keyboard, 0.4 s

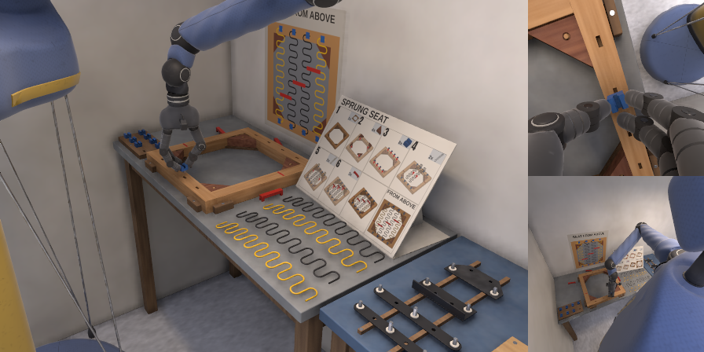R -235 607 1309, 0 100 1, -97 0 -24, 11, tips 0 -17 176, 15 19 178, -15 12 176. Base. Camera 696, 0 45 89, 100 0 0

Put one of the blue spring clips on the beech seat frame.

> f6 x11
